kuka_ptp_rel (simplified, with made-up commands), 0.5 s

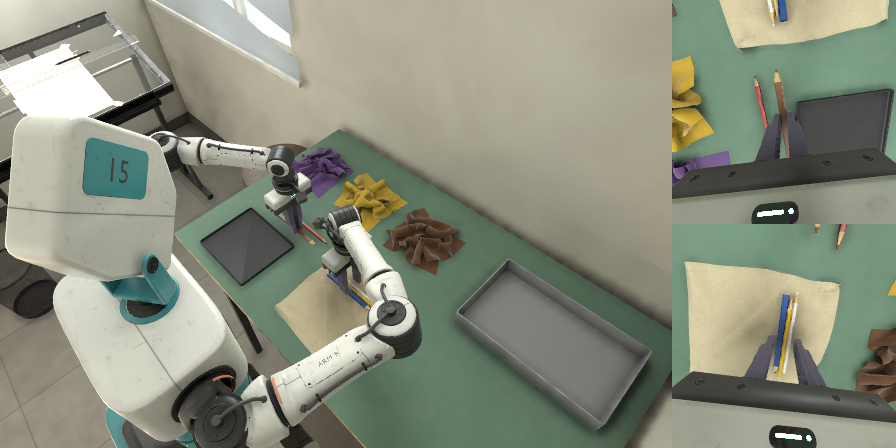R joints 96 17 -101 86 -84 81 -23, 481 -45 40, 0 0 -100, 100 1 0, 36. L joints 96 41 -99 94 94 -85 -37, 496 204 57, 0 0 -100, -100 0 0, 12. Torso joints 273. Base. Camera 82 -532 1025, 40 52 -76, 74 -67 -7

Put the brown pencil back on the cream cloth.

R: PTP_REL {A1 1.36, A2 4.52, A3 0.70, A4 1.22, A5 0.82, A6 1.55, A7 -3.34}
L: PTP_REL {A1 -0.13, A2 -1.10, A3 0.19, A4 0.11, A5 -0.04, A6 -0.01, A7 1.22}
L: GRIP(9.6)
